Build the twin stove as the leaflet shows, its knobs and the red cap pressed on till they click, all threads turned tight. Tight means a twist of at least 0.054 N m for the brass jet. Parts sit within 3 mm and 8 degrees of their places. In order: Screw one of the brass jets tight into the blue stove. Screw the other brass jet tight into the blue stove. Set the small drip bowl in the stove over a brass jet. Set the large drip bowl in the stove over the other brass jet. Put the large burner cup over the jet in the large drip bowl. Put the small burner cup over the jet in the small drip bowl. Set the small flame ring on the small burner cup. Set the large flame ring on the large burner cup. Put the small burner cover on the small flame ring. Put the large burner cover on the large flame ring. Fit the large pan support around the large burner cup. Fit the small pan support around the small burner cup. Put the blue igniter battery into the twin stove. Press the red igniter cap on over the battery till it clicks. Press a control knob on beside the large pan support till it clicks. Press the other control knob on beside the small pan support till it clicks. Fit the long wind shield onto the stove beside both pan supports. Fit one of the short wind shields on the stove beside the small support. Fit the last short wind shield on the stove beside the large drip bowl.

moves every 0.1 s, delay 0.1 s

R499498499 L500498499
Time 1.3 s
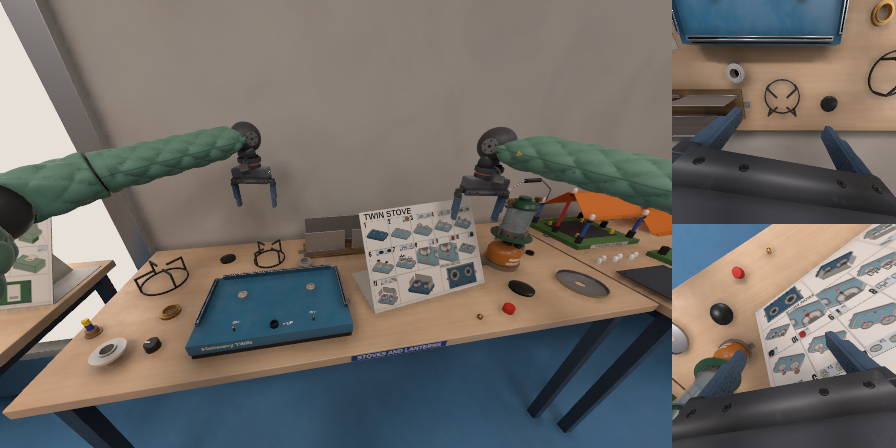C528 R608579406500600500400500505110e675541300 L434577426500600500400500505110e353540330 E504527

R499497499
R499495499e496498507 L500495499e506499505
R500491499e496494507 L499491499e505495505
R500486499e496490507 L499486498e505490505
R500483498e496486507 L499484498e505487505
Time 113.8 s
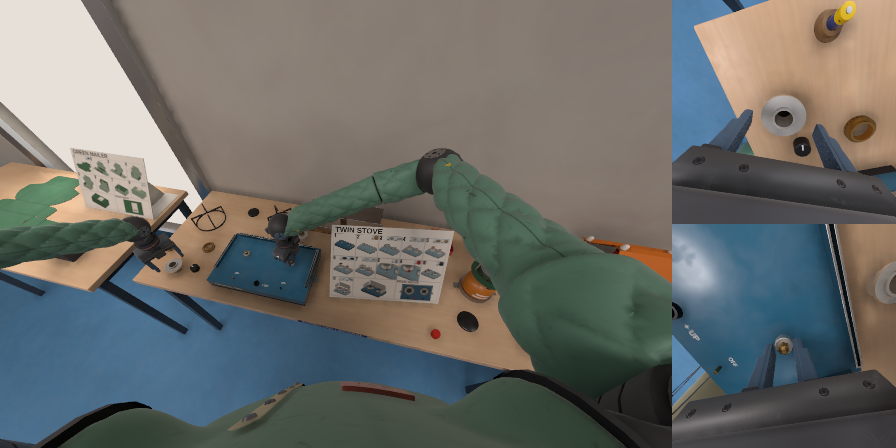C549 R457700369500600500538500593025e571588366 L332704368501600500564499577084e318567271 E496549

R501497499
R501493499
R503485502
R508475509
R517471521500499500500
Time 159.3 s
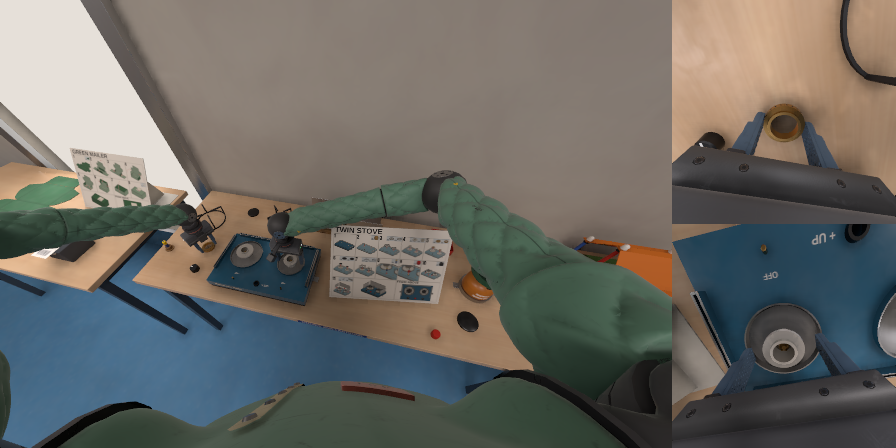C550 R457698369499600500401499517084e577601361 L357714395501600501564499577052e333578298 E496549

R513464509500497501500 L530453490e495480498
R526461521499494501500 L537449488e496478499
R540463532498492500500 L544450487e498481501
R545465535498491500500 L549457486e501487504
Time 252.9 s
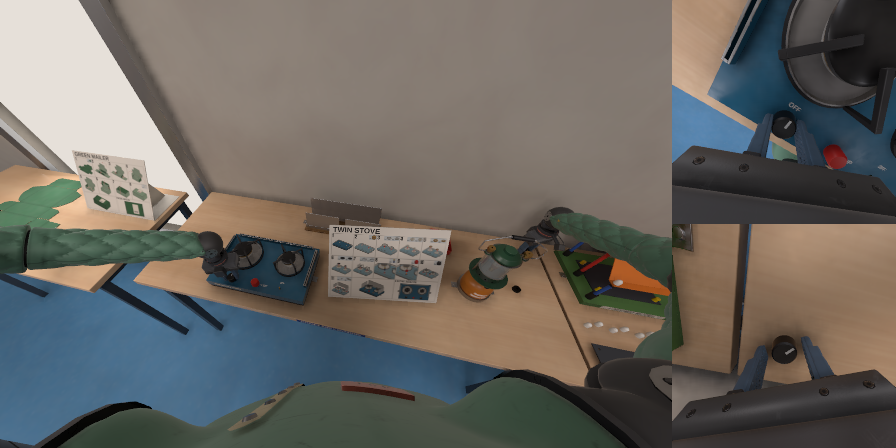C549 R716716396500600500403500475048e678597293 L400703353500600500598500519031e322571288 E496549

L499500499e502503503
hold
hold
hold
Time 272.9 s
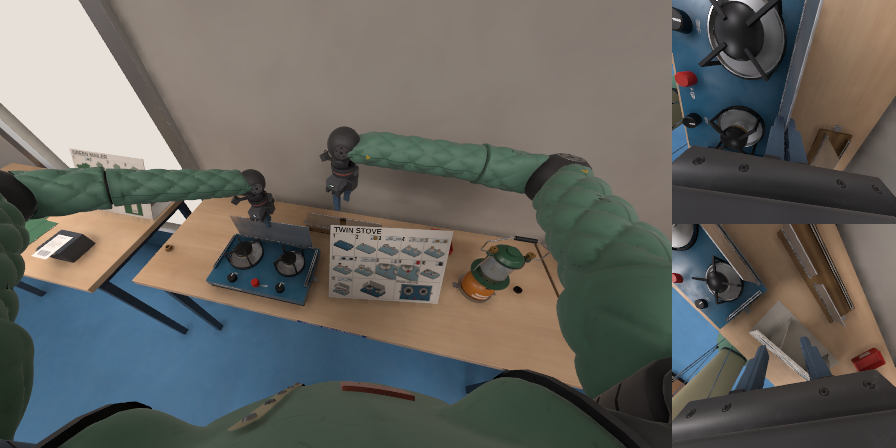C550 R507634385500600500557500582045e629582350 L435676395503600500521500598003e346570318 E496549

L502503499
L502503499501500502500e511503510
L501501499501500502500
L501498499
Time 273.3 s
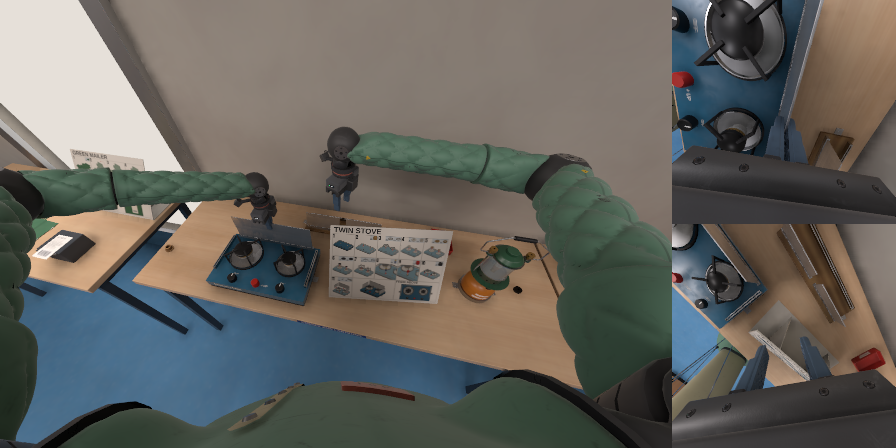C550 R507635385500600500557500582045e629582350 L436679395501600500521500598003e348570320 E496549

hold
hold
hold
L501498500500500501500
L503498501499500501500
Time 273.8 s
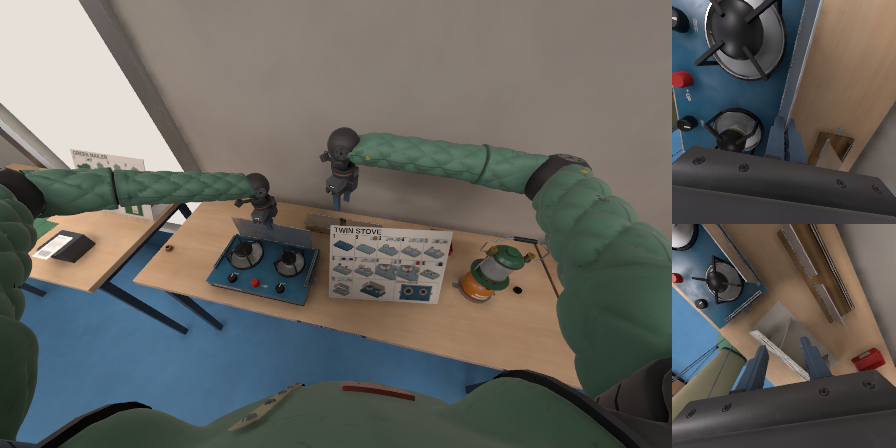C550 R507635384500600500557500582045e629582350 L435679395501600500521500598003e347570319 E496549

L504498501499500501500
L503498501499500500500
L502499501
L502499500
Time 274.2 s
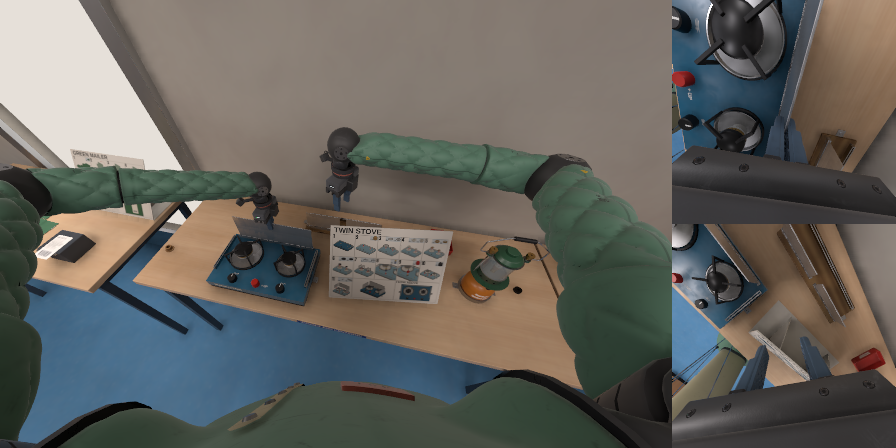C550 R507635384500600500557500582045e629582350 L436679396500600497521503598003e349570321 E496549

hold
hold
hold
L501497499
L501496499502500500500
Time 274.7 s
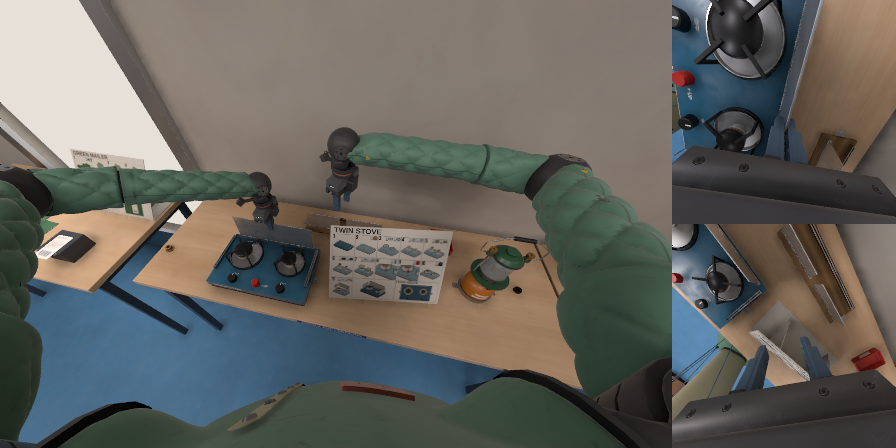C550 R507635385500600500557500582045e629582350 L436680396500600497521503598003e349571321 E496549

hold
L501497500501500500500
hold
L501499501
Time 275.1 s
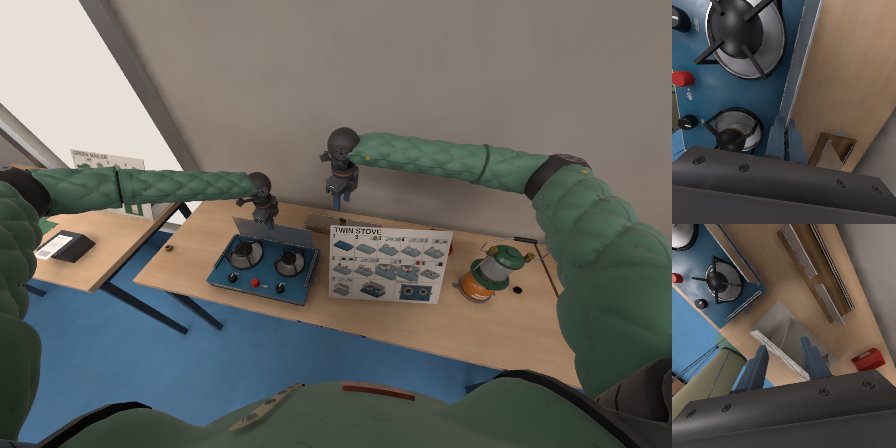C550 R507635384500600500557500582045e629582350 L436679396500600498521502598003e349571321 E496549

hold
L501498500501500500500
hold
hold
R501498499500500500481 L501499500501500500523
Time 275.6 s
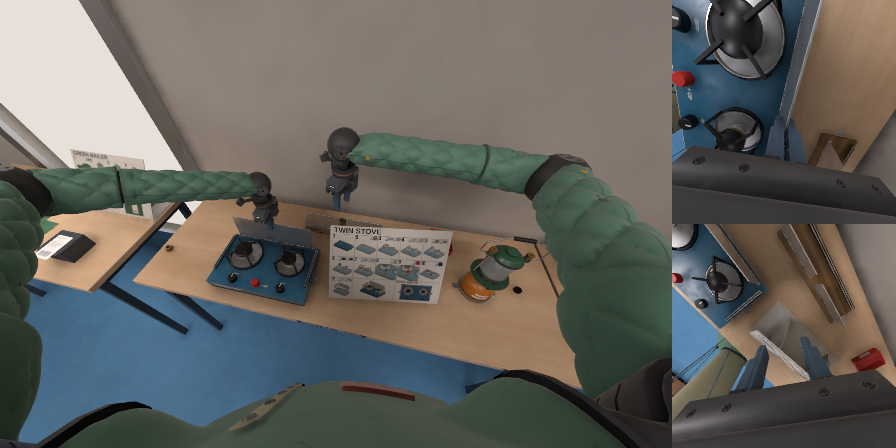C550 R507635385500600500557500582045e629582350 L436680396500600497521503598003e349571321 E496549

hold
hold
hold
hold
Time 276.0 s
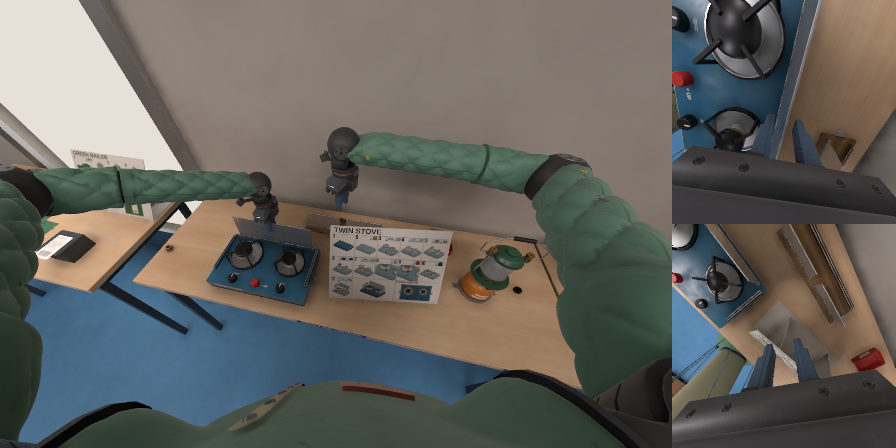C550 R507635385500600500557500582026e629582350 L436680396500600498521502598026e349571321 E496549

L501499498
R502501500 L501498498
R504506504500499500500 L501495499
R507513510500496500500 L501490499
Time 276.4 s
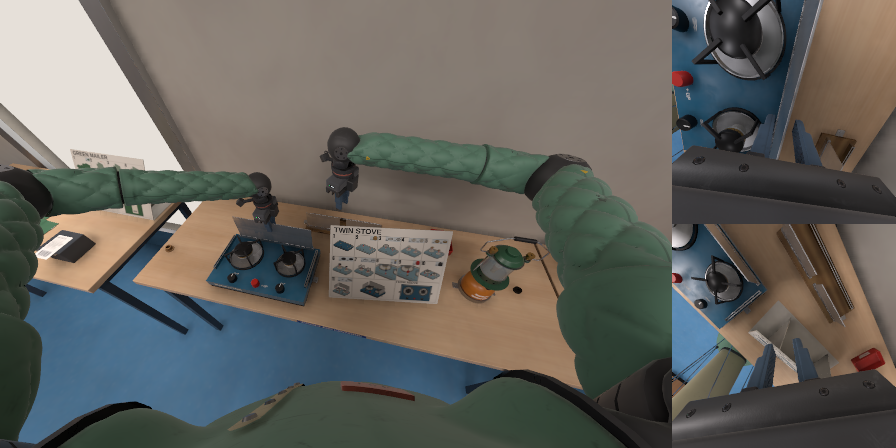C550 R508636385500600500557500582026e629582350 L436679396500600498521502598026e349571321 E496549

R511524518500493500500 L501483499
R515533524500490500500 L503475500
R517539528500489500500 L509467504e507486509
R518543530500488500500 L519466512
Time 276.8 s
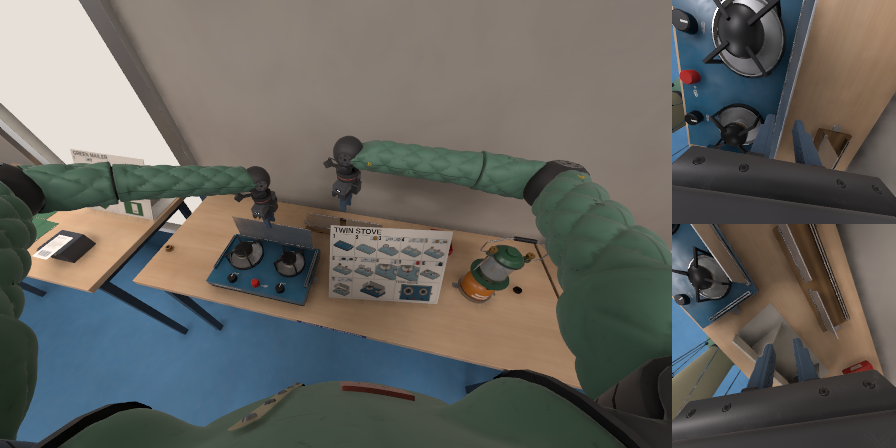C550 R513649395500600499546501589026e630586348 L437670397500600498521502598026e348566321 E496549

R518545530500489501500 L535477523
R518546529501489501500 L547494531501500500500
R517546528501489500500e489514501 L551510534e553515540
R515546526501490500500 L550520534e556520537
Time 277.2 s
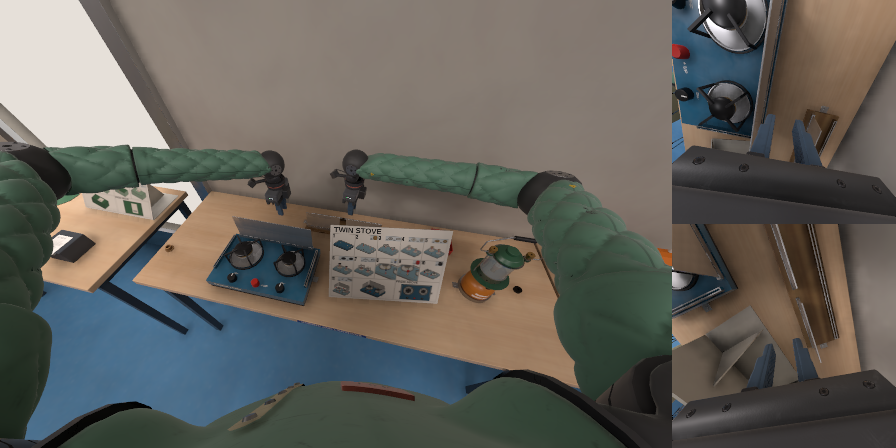C550 R519665406500600499533501594026e630591347 L451665407500600499521501598026e357565329 E496549

R513543523501491500500 L549526533501500500500e560524535
R510537516501493500500 L544528530502500500500
R505525508501496500500 L539528526
R502515503 L532528521
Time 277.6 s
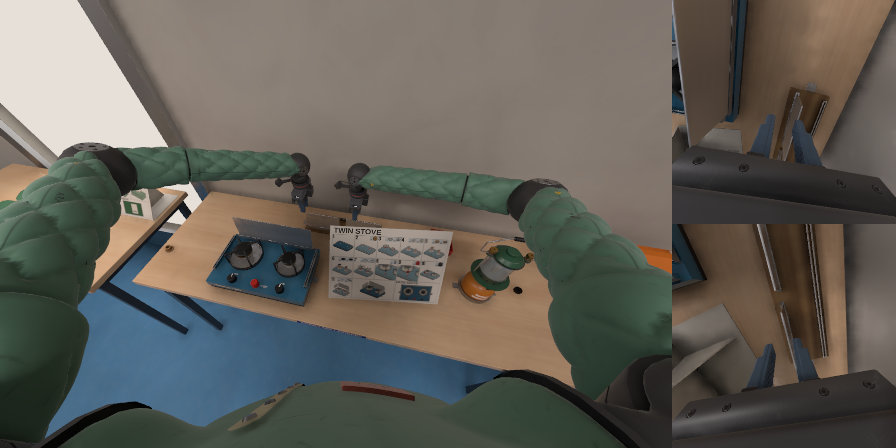C550 R523683414500600499522501598026e626596346 L470677420500600500521500598026e377572342 E496549

R500505500 L518523512
L507517505
L500508500
R498498499
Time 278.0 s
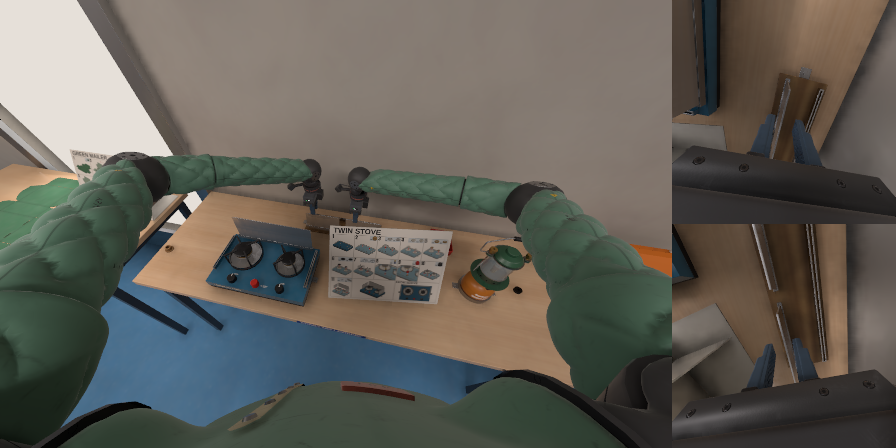C550 R523686415500600500521500598026e625598346 L477686426500600500521500598026e389580346 E496549

hold
L499499499
hold
hold
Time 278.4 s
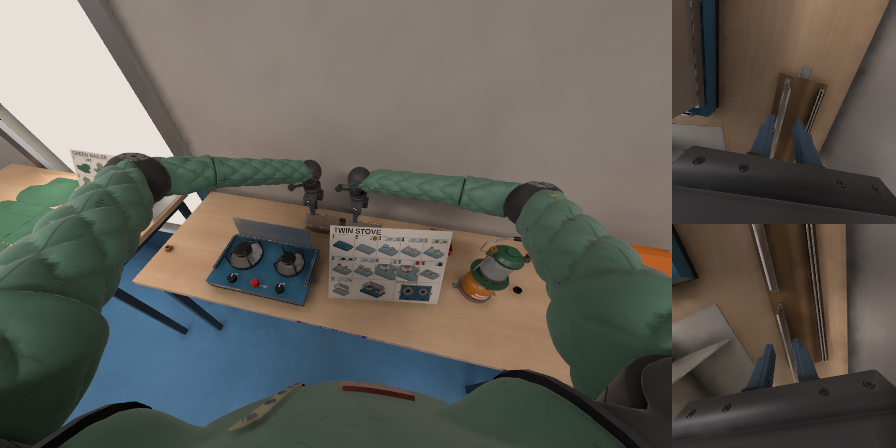C550 R523686415500600500521500598026e625598346 L477686426500600500521500598026e390581347 E496549

R499498499 L498499498
R498498499 L497499498
hold
hold
R499498499 L499498499
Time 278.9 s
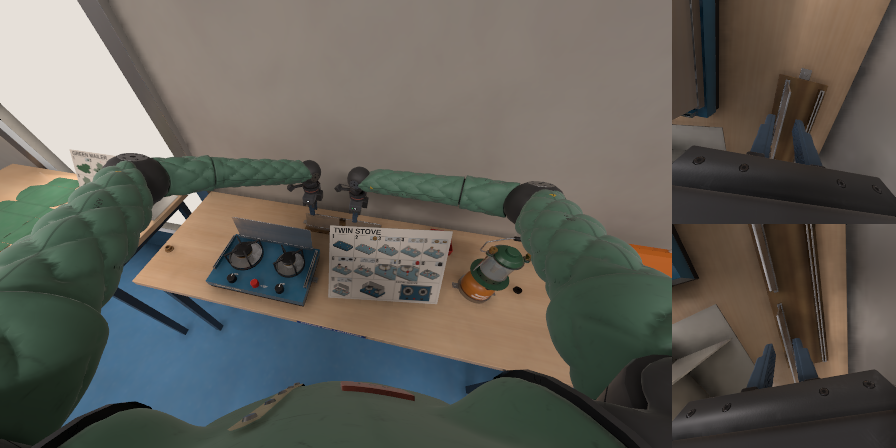C550 R523686415500600500521500598026e625598346 L476686426500600500521500598026e389581346 E496549

hold
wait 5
R500502498
R500506499
R500512499
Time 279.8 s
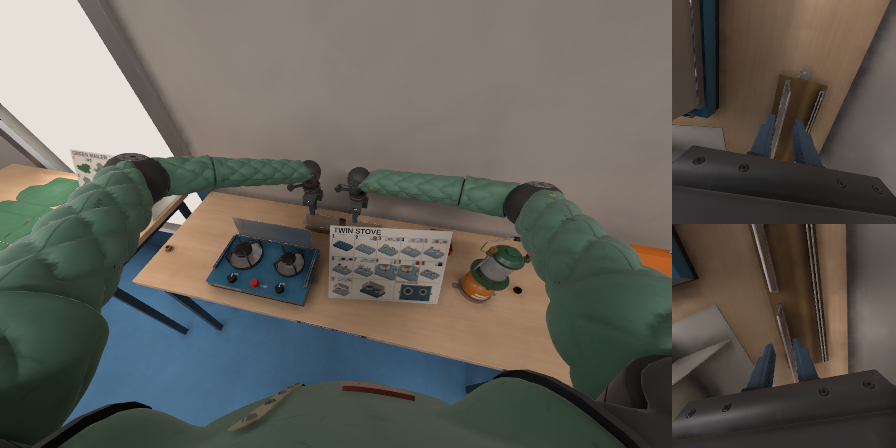C550 R523688415500600500521500598026e625599346 L476686426500600500521500598026e389581346 E496549

R500517499
R499518498
R499515498
R499509499
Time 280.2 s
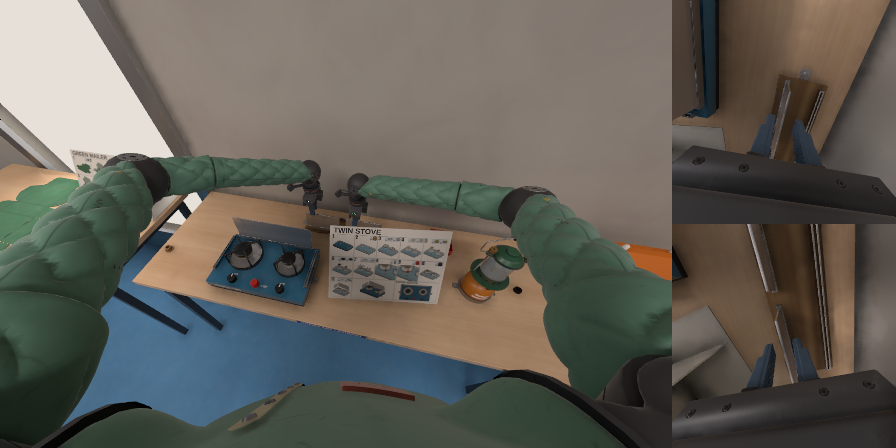C550 R523695415500600500521500598026e623602346 L476686426500600500521500598026e389581346 E496549

R500505499
R499501499
hold
hold
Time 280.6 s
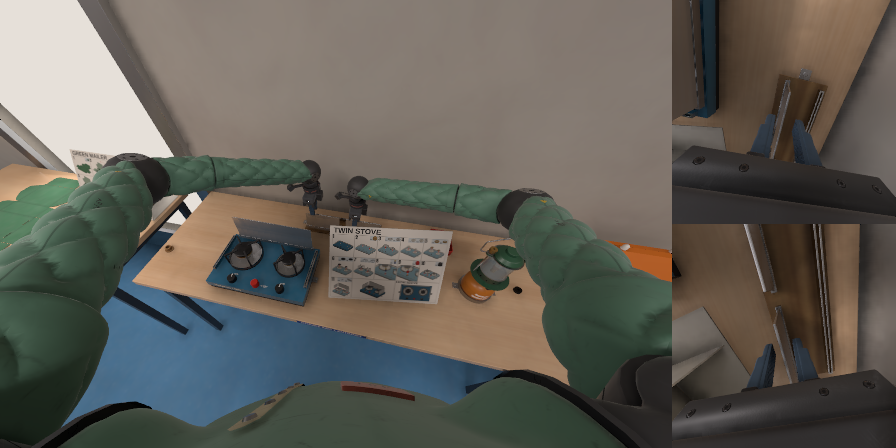C550 R523697415500600500521500598026e623603345 L476686426500600500521500598026e389581346 E496549

hold
R499498499500500500474
hold
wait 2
R500497498
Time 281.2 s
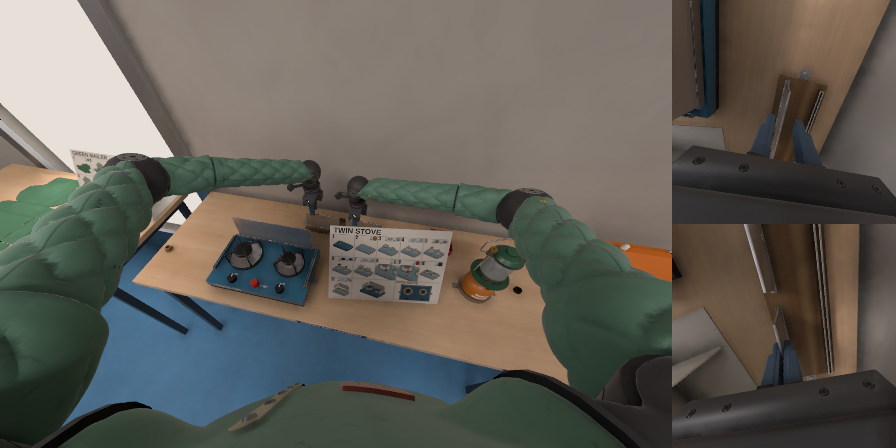C550 R523697416500600500521500598003e623603345 L476686426500600500521500598026e389581346 E496549

R500494498
R500486498
R499477499
R498465495499498500500
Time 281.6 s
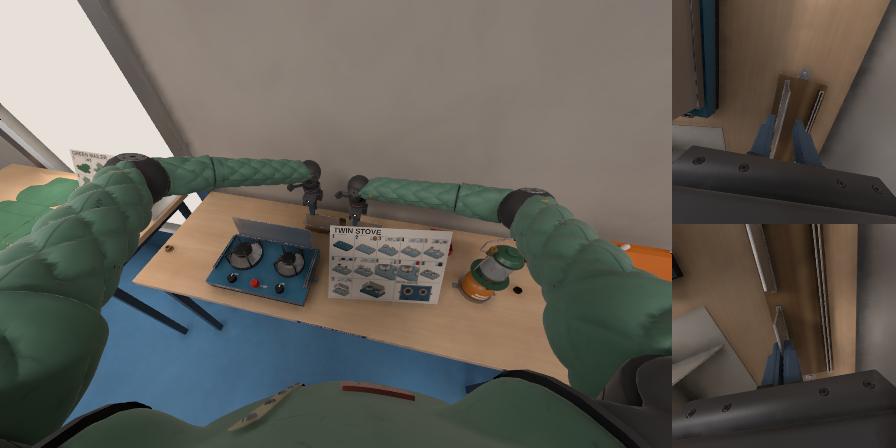C550 R523693415500600500521500598003e624601345 L476686425500600500521500598026e389581346 E496549

R497453488499494500500
R495442481500490500500
R493437475500486499500
R491434472500484499500
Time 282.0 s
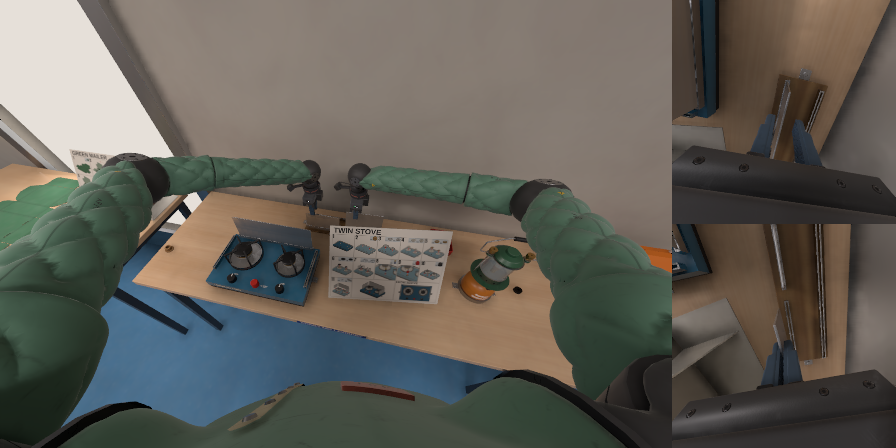C550 R522674410499600500511500599003e630592346 L476686425500600500521500598026e389581346 E496549

R489435471499483500500
R487435471499482500500e500472508
R485436472499482500500e497471509 Le509503503
R483436473500482500500
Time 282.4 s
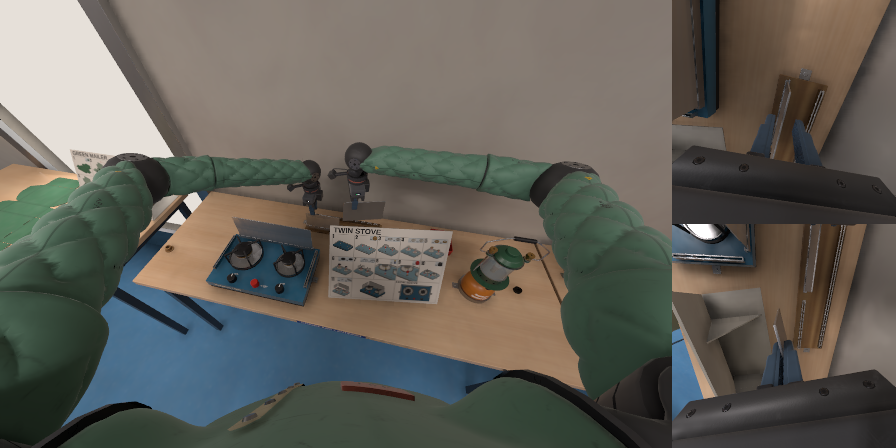C550 R519651400500600500490500599003e633583347 L476686426500600500521500598026e389581346 E496549

R481437473500482500500
R475441469500478500500
R468454463499473499500
R460468458500468499500
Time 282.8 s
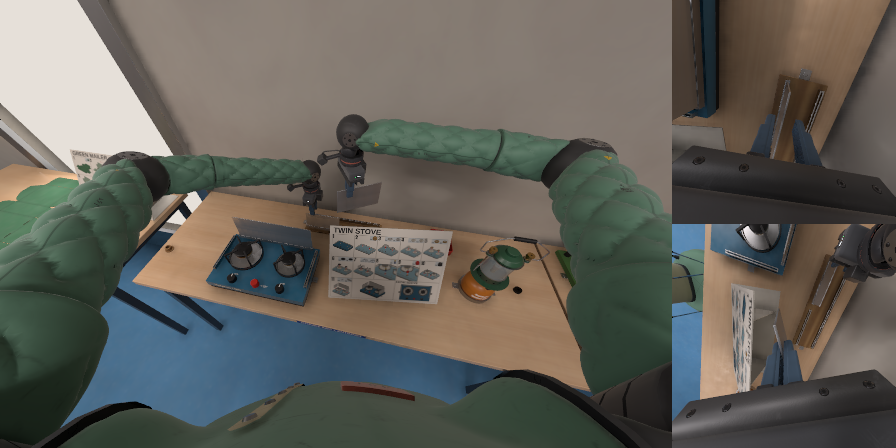C550 R510625387499600500459500591003e629569351 L476686426500600500521500598026e389580347 E496549

R456485457500466500500
R454499456500465500500
R455511456499465500500
R460525460500469500500
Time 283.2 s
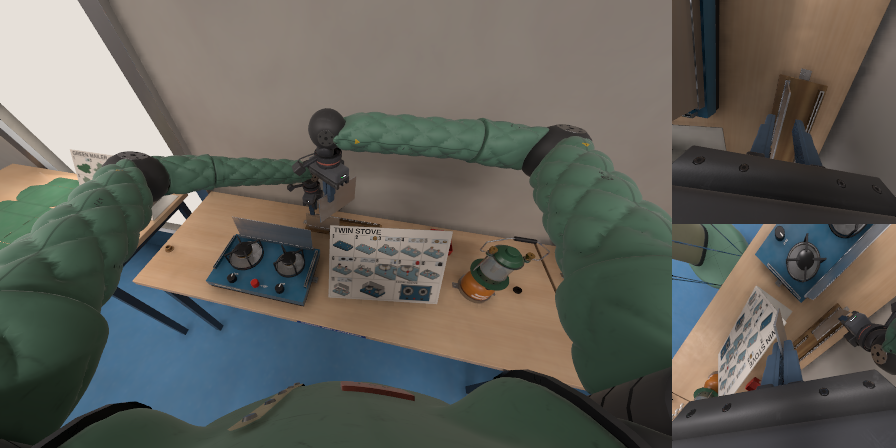C550 R493620370500600500421500561003e615570359 L476686426500600500521500598026e390580347 E496549

R471542470500477500500e472523508
R481556478500484500500
R488565483500489500500
R491566487500492501500
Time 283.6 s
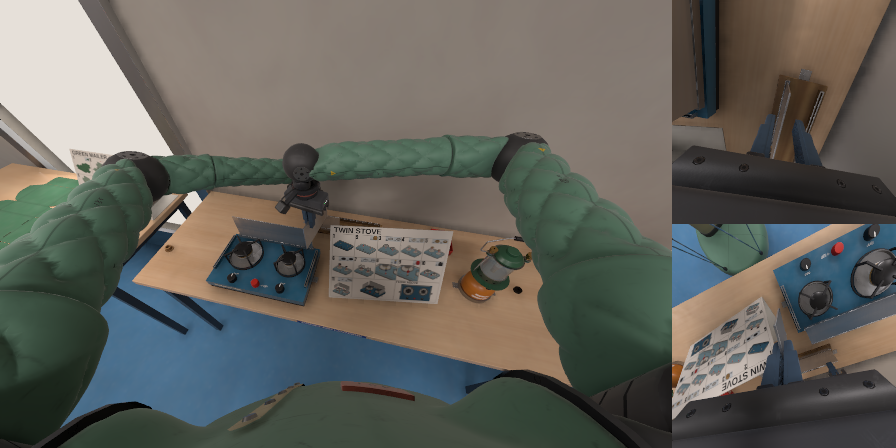C550 R481639358501600499406501533003e606580360 L477686426500600500521500598026e390580347 E496549

R493567488500493501500
R494564489500493500500
R494558491501494500500
R496547493501496500500
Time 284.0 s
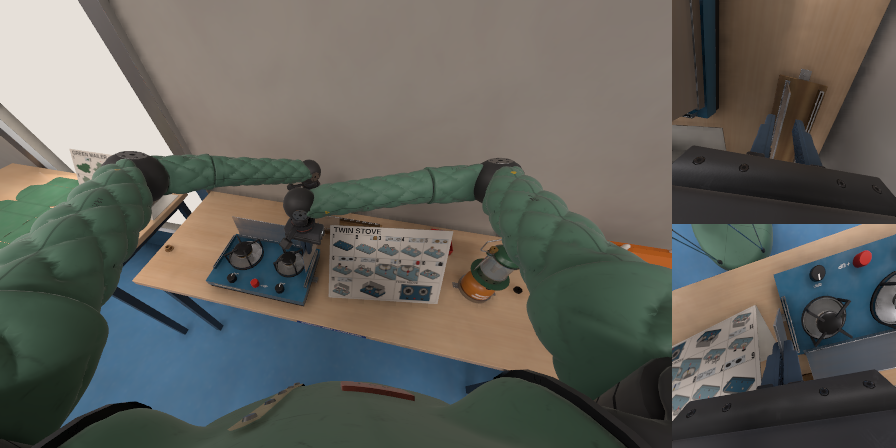C550 R478664354500600499403501524003e602592358 L477686426500600500521500598026e390580347 E496549

R498534495
R500517498
hold
hold
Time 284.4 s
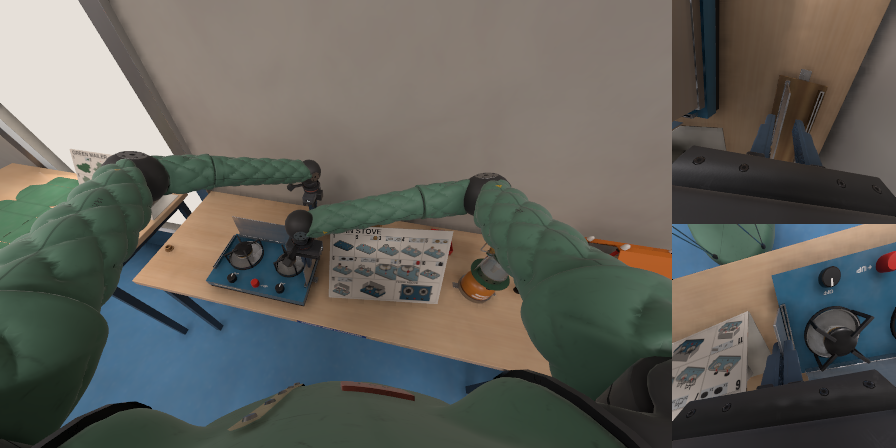C550 R477680353501600500402501521003e600600356 L477686426500600500521500598026e390580347 E496549

hold
R500498499
hold
hold
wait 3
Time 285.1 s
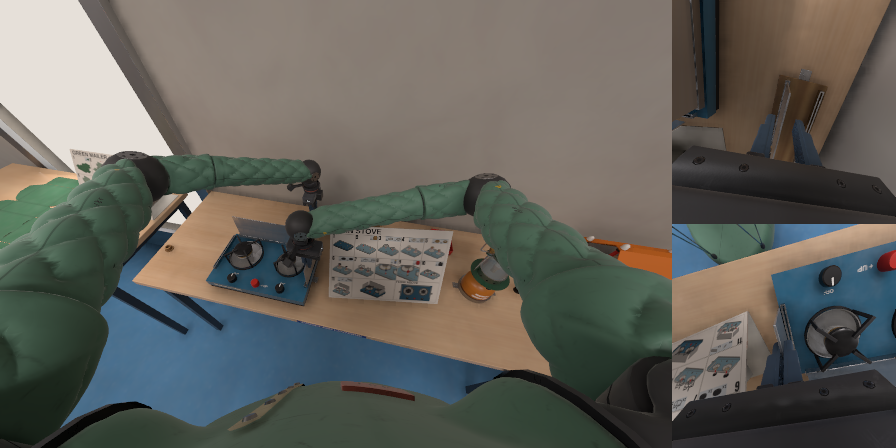C550 R477680353500600500402501521003e600600356 L477686426500600500521500598026e390580347 E496549

L501502498
L501506498
L502512498
L501516499
L501518499
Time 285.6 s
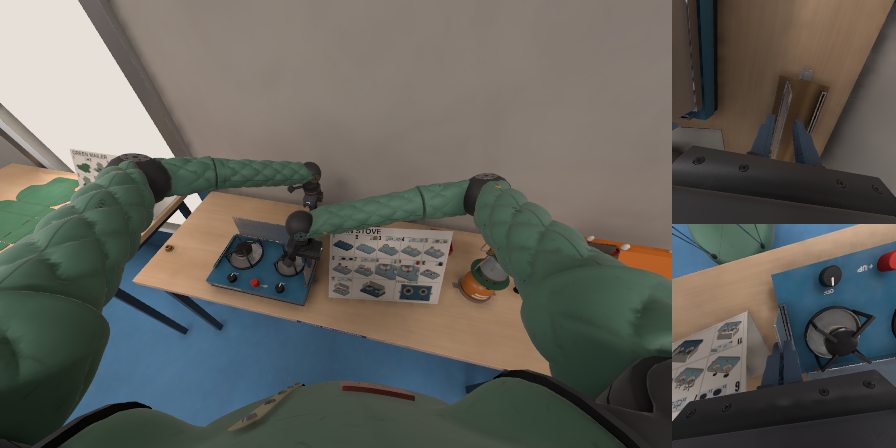C550 R477680353500600500402501521003e600600356 L477690426500600500521500598026e391583347 E496549

L500515499
L501509498
L500504499e511506502
hold
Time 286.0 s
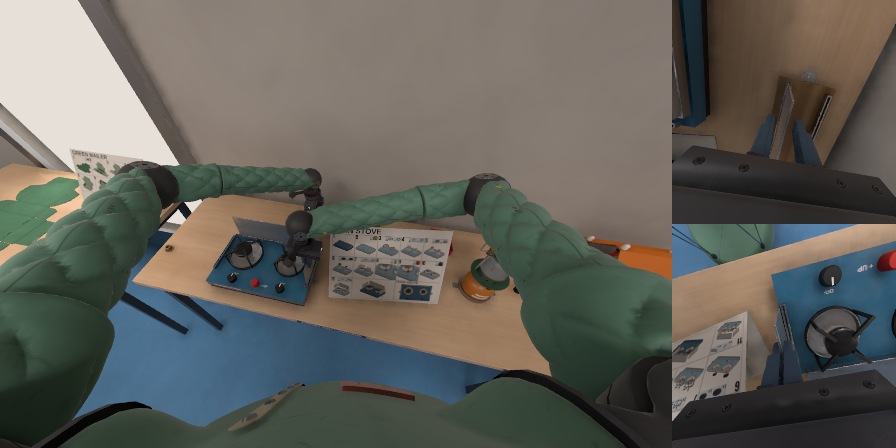C550 R477680353500600500402501521003e600600356 L477696425500600500521500598026e393586346 E496549

hold
hold
hold
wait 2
L501498499
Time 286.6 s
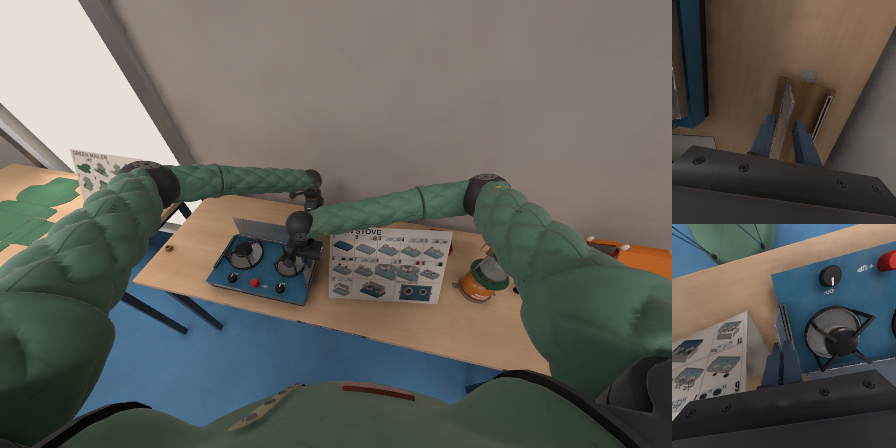C550 R477680353500600500402501521003e600600356 L477697426500600500521500598026e393586347 E496549

hold
hold
L501498498
hold
hold
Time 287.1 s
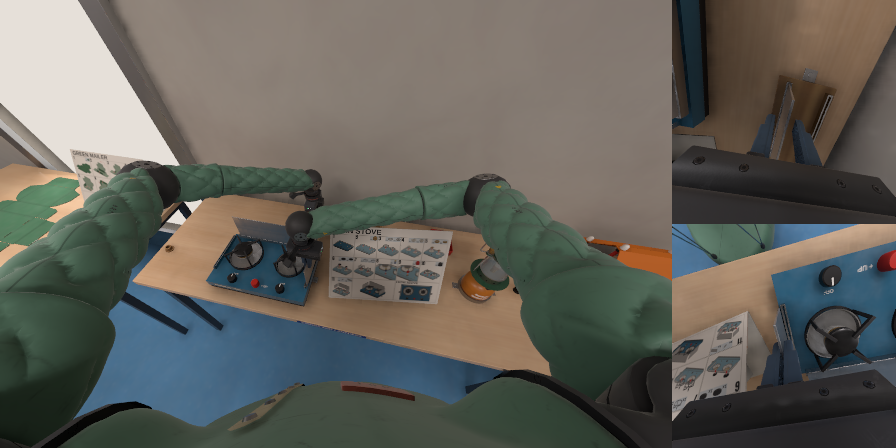C550 R477680353500600500402501521003e600600356 L477697425500600500521500598026e393586347 E496549

R500499499501500500500
R499500500503500500500
R499501500504500500500
R498501500504500499500
R499501499504500499500
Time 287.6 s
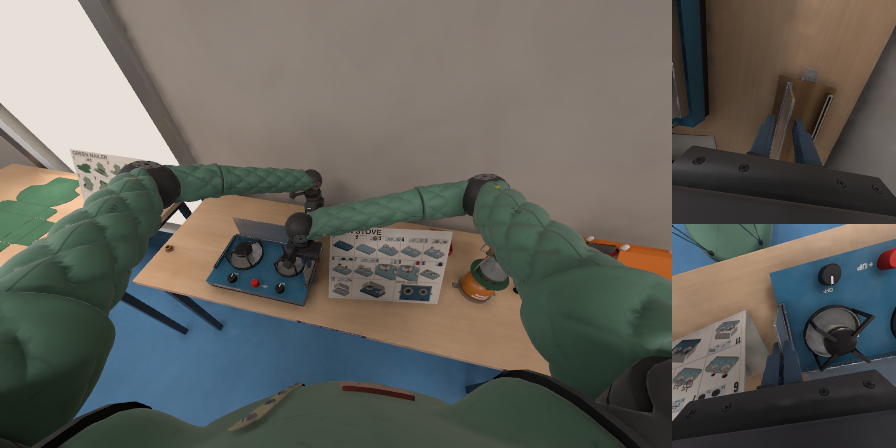C550 R477681353500600503402500521003e599600356 L477697425500600500521500598026e393586347 E496549

R499501500505500499500
R499501500
R499500499502500500500
R500500499
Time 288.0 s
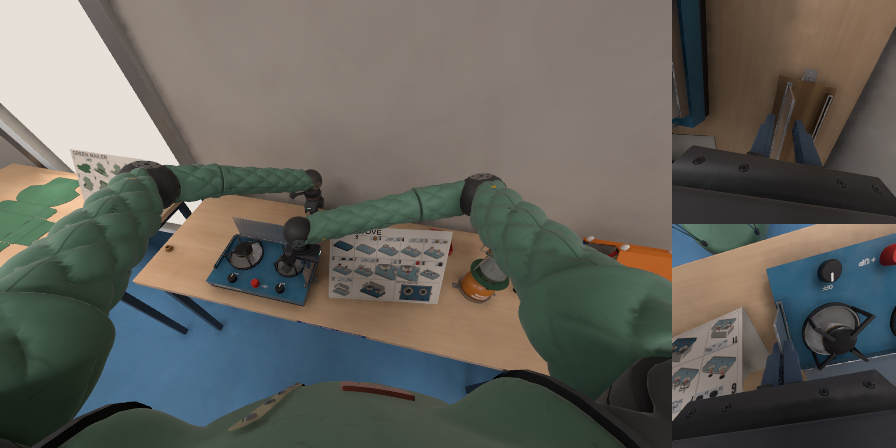C550 R476682353502600508402500521003e598600357 L477697426500600500521500598026e393586347 E496549

R500499499
R499500500
R498500500
R497500500
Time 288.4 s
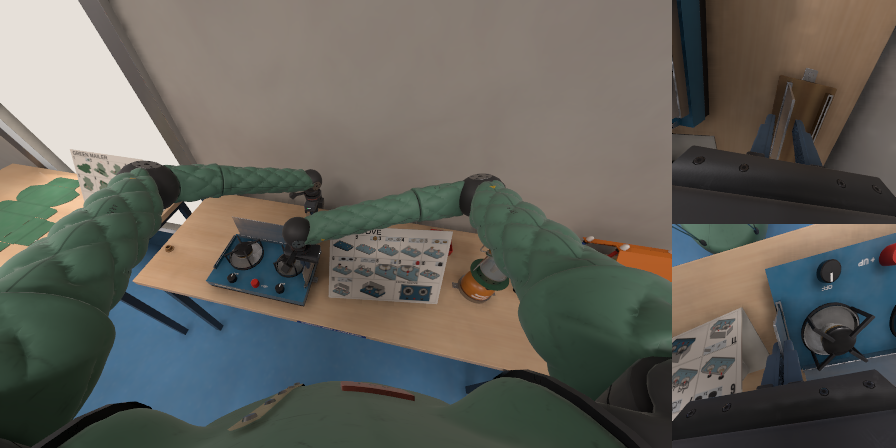C550 R476682353502600508402500521003e597600357 L477697426500600500521500598026e393586347 E496549

R497500500
hold
R500499499 L500498499
R502499498
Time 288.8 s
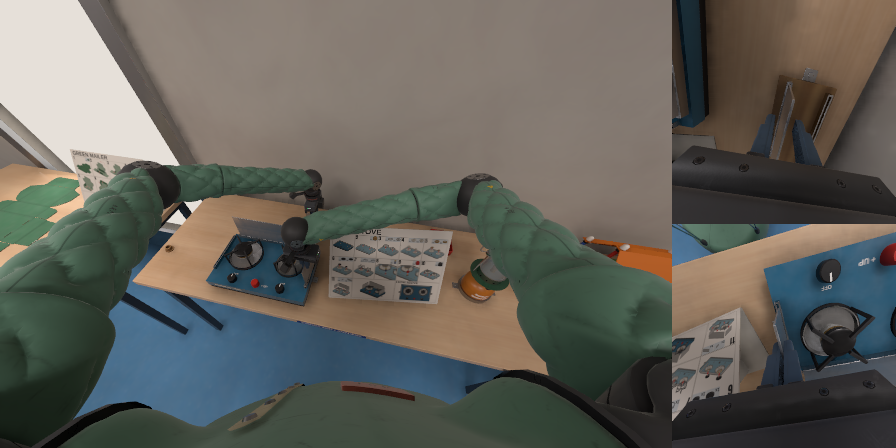C550 R475682354503600508402501521003e596601357 L477697426500600500521500598026e393586347 E496549

R504499497
hold
R500500498
R499501498
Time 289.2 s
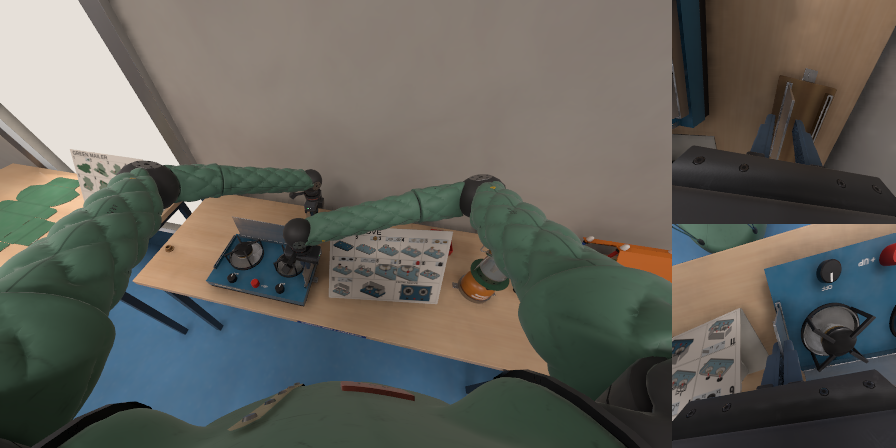C550 R476683353501600509402499521003e598601357 L477697426500600500521500598026e393586347 E496549

R499502497
R499501496
R499501494
R499500495499500500500
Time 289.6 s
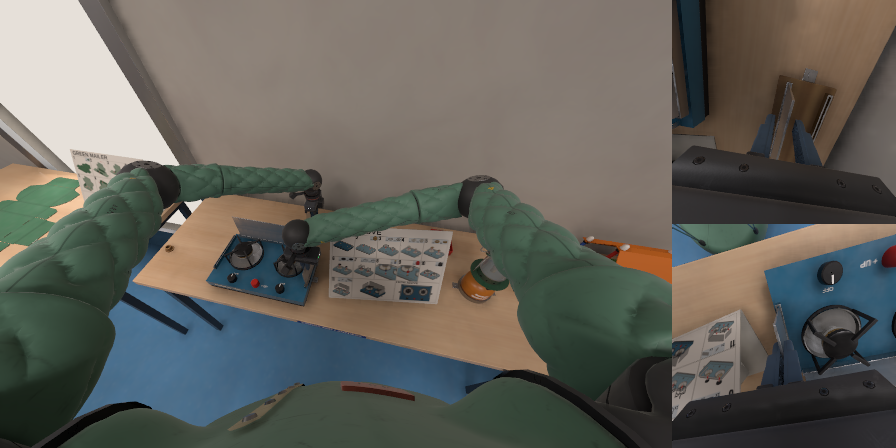C550 R475684352501600508402500521003e597602356 L477697426500600500521500598026e393586347 E496549

R500500498498500501500
R501501500496500501500
R501501501496500501500
R501502501497500501500
